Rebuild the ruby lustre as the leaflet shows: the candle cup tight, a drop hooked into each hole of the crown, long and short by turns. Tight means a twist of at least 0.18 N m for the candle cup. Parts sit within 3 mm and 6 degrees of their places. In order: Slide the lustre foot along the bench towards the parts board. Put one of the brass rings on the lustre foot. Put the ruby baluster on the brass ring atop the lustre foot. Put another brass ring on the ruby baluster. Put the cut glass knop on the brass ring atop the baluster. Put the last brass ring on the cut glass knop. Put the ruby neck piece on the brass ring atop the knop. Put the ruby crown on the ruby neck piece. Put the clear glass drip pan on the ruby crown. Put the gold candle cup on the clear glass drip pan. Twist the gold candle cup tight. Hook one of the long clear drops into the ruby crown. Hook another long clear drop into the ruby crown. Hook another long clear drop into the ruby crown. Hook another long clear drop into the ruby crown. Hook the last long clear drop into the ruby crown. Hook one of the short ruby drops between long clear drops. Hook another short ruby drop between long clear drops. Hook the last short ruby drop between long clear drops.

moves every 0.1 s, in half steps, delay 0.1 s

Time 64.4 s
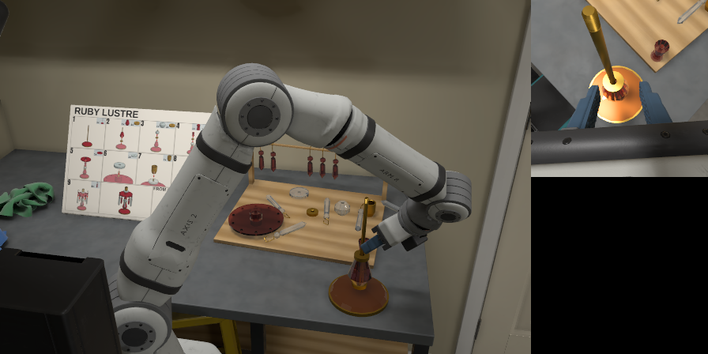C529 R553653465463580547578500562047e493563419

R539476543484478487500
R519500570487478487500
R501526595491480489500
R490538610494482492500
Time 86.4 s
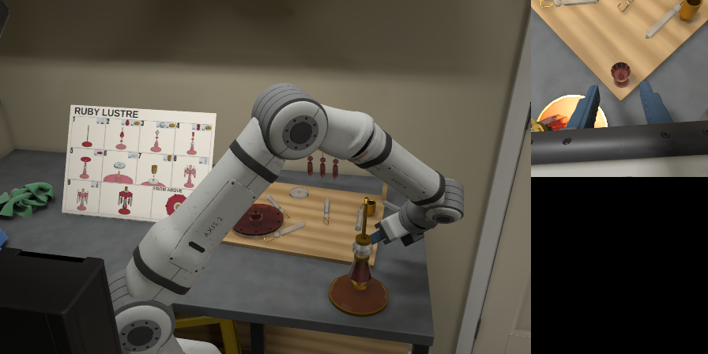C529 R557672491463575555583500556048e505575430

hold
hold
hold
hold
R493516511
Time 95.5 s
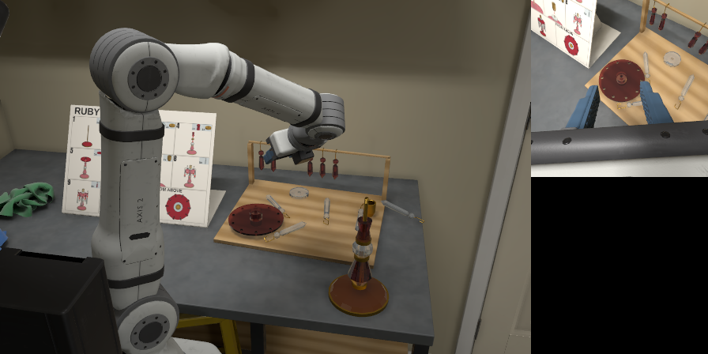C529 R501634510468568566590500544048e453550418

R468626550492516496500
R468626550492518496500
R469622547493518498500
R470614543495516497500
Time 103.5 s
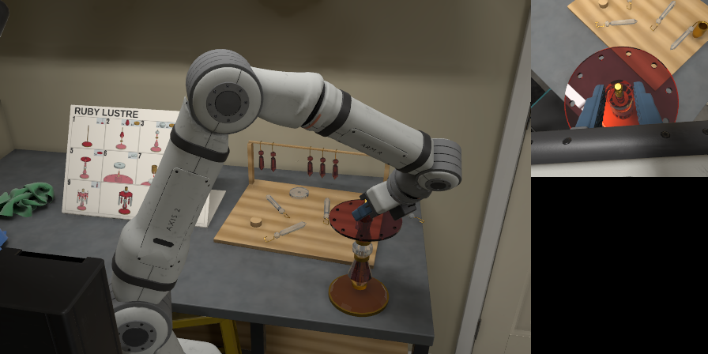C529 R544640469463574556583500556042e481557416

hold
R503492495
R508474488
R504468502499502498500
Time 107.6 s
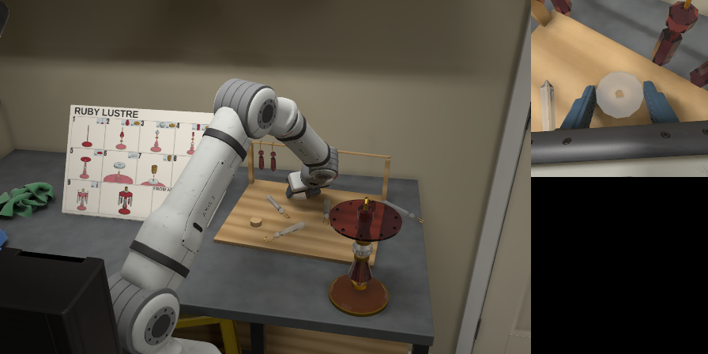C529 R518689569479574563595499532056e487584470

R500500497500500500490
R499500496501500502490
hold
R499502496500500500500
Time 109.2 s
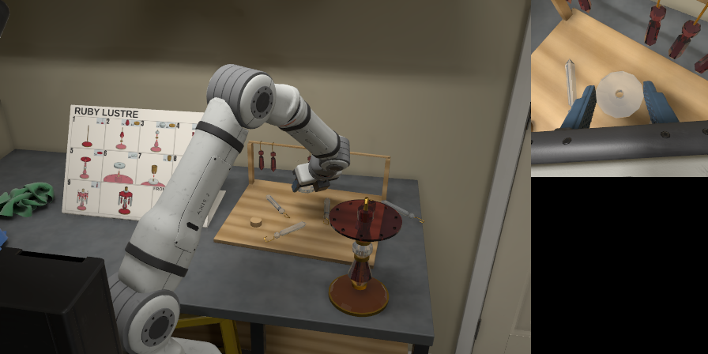C529 R523672551476574563593500536056e485572455

R525418386500492500500
R525418386500492500500
R528418386500492500500
R528418386500492500500
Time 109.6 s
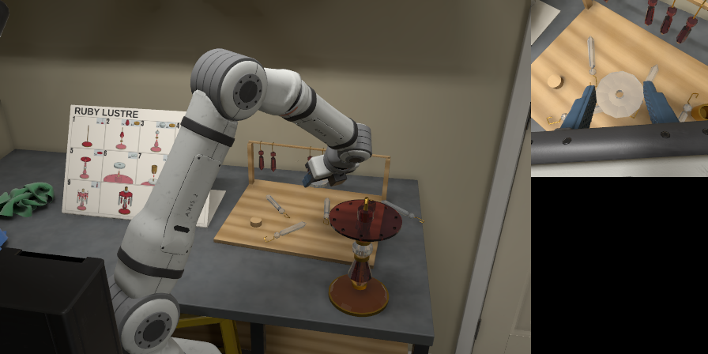C529 R529654528473574562591499541056e480562439

R528420386500492500500
R528422383498492501500
R528426380498490501500
R531432378498490501500
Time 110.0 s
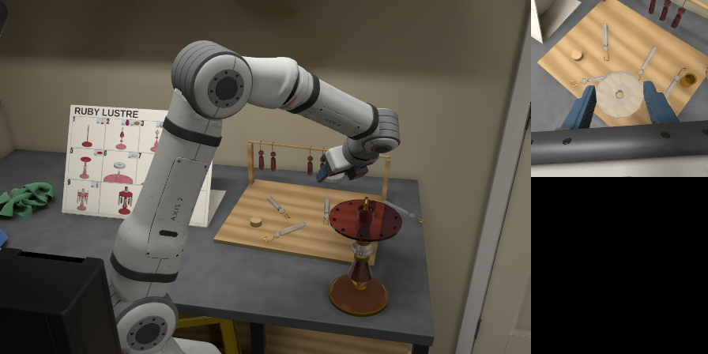C529 R534640508470574561589499545056e476557429

R532438375500490500500
R533446374500488500500
R533454379497488500500
R528468399497490500500
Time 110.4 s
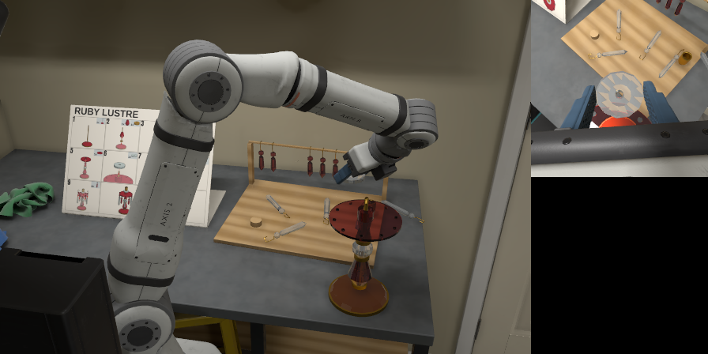C529 R541626480465574558585499552056e475555418

R520482421497492500500
R515504449
R510524471
R503522487500498500500
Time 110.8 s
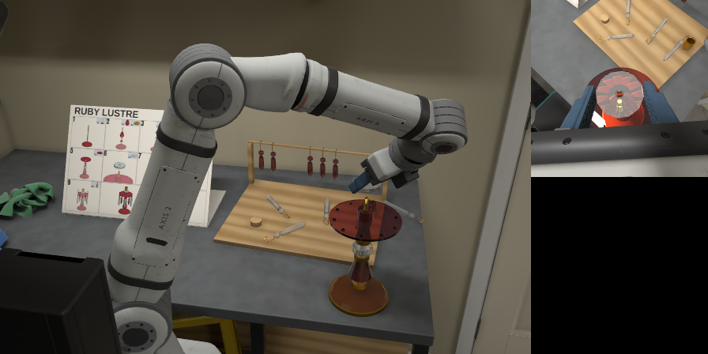C529 R544626469463574556583500555056e477555415

hold
R499502496
R500502497
hold
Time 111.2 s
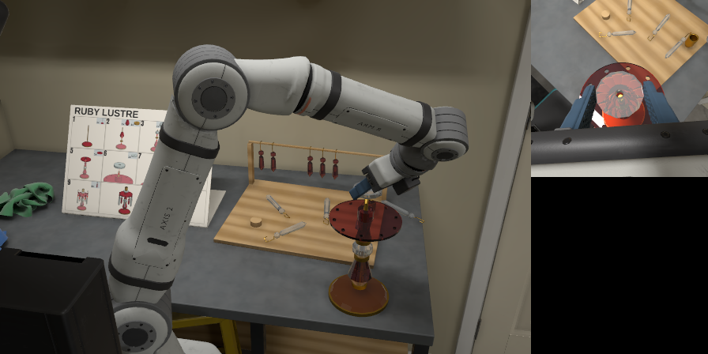C529 R544627469463575555583500556056e477556415

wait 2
R499504498
R499506498
R499510498
R500510497
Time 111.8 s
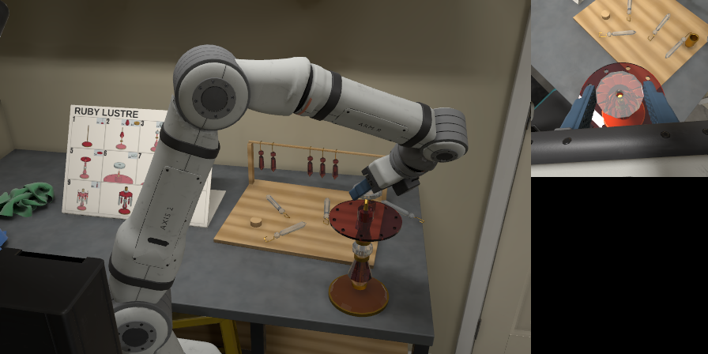C529 R544628469463575556583500556056e477556416

R500510497
R499510496
R499512496
hold
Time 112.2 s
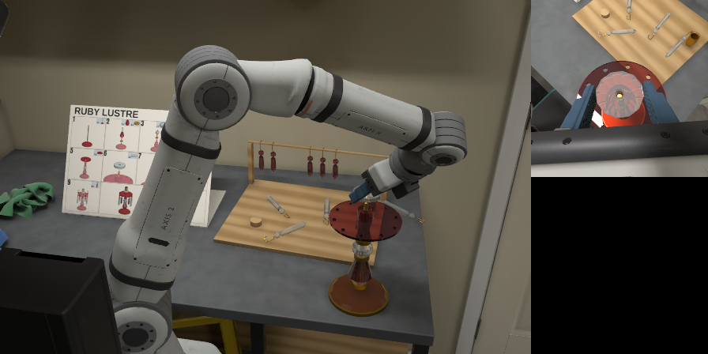C529 R544629469463575556583500556056e478556416

R500504497
R500502497
hold
hold
R499514496
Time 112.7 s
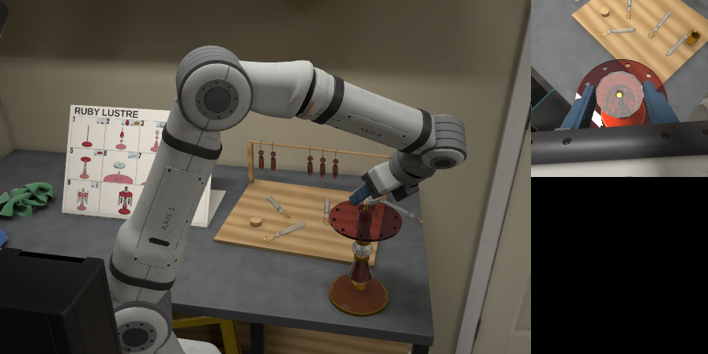C529 R544630469463575556583500556056e478556416

R499524496
R500526497
R500520497
hold
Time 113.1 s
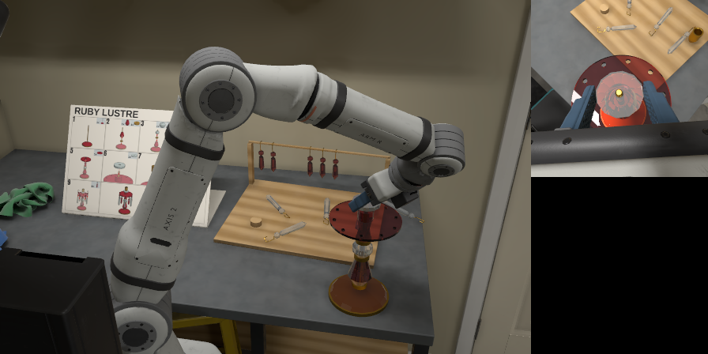C529 R544635469463575556583500556056e480557416

hold
hold
R500502497500500500514
hold
hold
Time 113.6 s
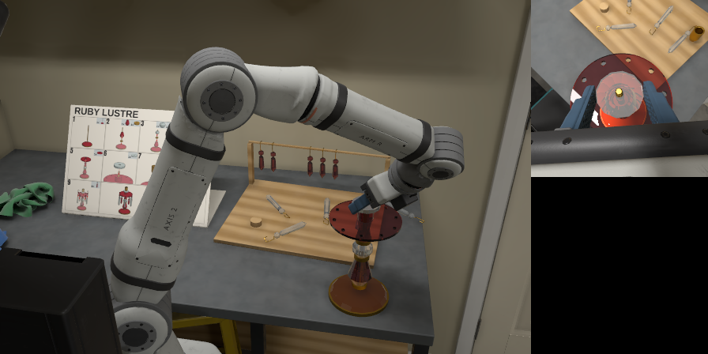C529 R544635469463575555583500556058e480557416

hold
R500498497
R507482489
R513468487499498498500
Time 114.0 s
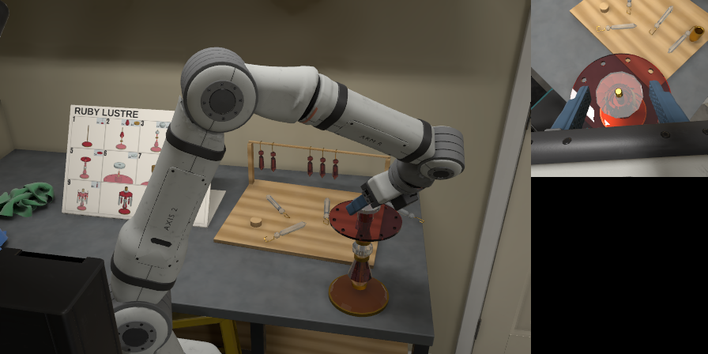C529 R545634469463575555583500556070e480557416

R508466506493494495500
R498474538488490492478
R492482572481484487500
R492492590479480484500
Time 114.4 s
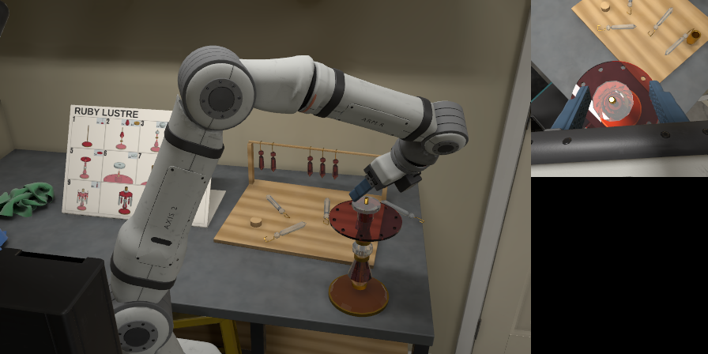C529 R545628475464581546579500561070e479556419

R498512601479476481500
R508532600481474480500
R519554596482472481500
R528570591485470482500
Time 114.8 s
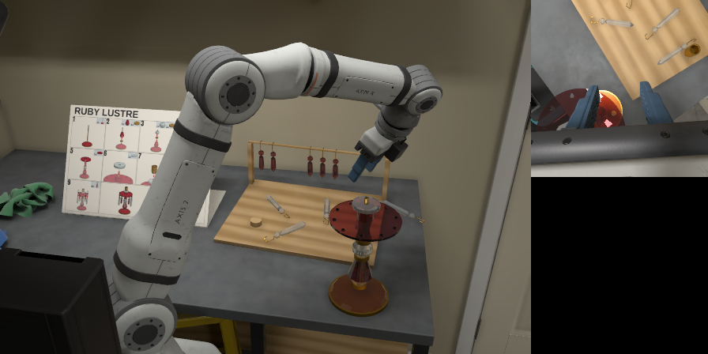C529 R546631494468590529568500573048e481559428

R532578585486470480500
R533578584488472479500
R533578584488472479500
R535578586489470478500
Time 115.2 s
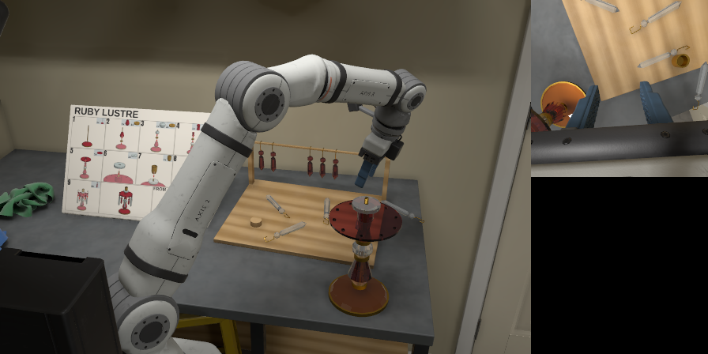C529 R553649515478597512549501587048e493572448

R535578586492470478500
R533576584492472478500
R534574578492474478500
R530566571495474478500
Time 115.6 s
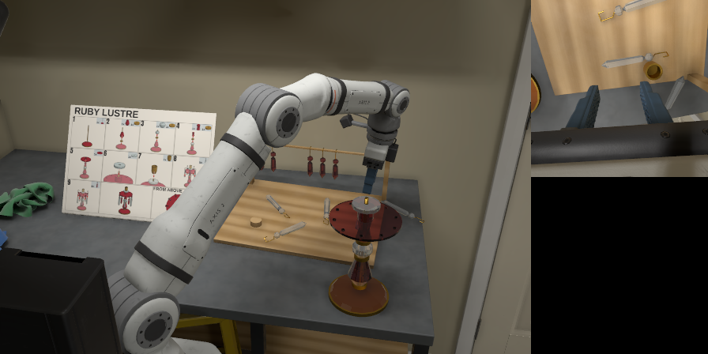C529 R560664533491600502530501596048e498588464

R522550552497480484500
R514532533500488490500
R506516513501494494500
hold
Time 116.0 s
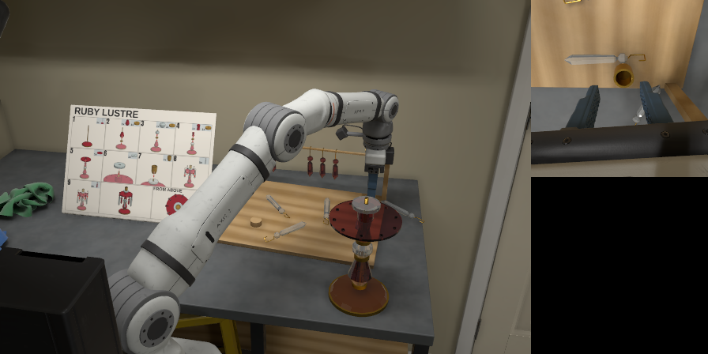C529 R564672542499600500519501598048e500597471

hold
R501502494
hold
R499504496
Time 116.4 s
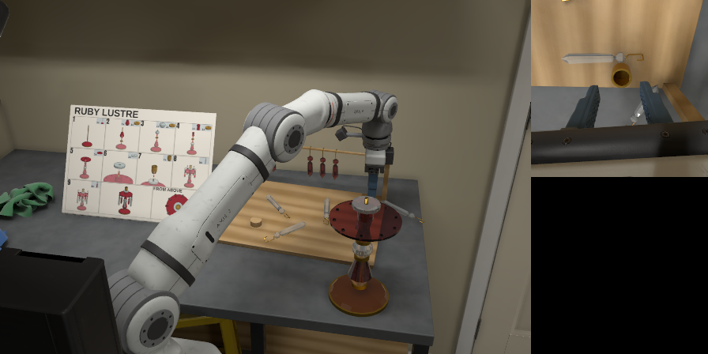C529 R564672542500600500519500598048e500597471

R497520497
R499540498
R500552500
R499550498
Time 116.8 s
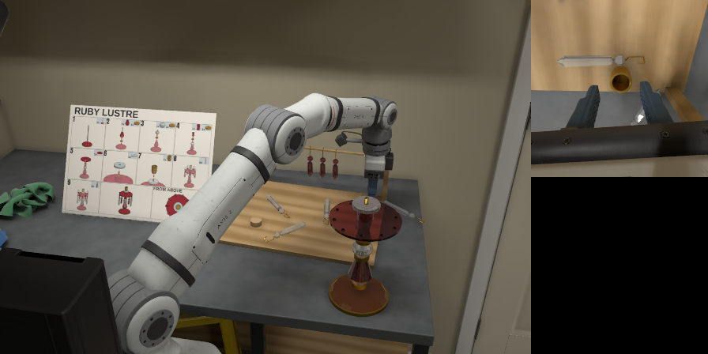C529 R564679542500600500519500598048e501599472

R497544497
R497536497
R499522498
R497508497
